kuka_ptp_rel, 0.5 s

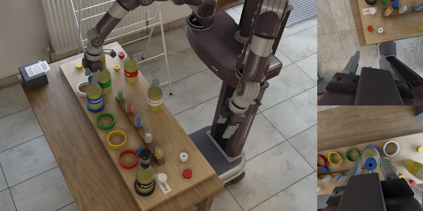R joints 5 54 11 69 2 34 -7, 608 -234 229, 19 1 -98, 0 -100 -1, 60. L joints 41 2 22 126 25 26 -83, 306 346 336, 19 -8 -98, -35 -94 1, 60. Torso joints 864. Base. Camera 985 925 1478, -35 -54 -77, -86 51 4

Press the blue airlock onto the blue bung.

R: PTP_REL {A1 -0.03, A2 -0.96, A3 -0.09, A4 0.52, A5 -0.04, A6 0.51, A7 0.08}
R: GRIP(60.4)
L: PTP_REL {A1 0.09, A2 -0.05, A3 0.11, A4 0.05, A5 0.15, A6 -0.09, A7 -0.24}
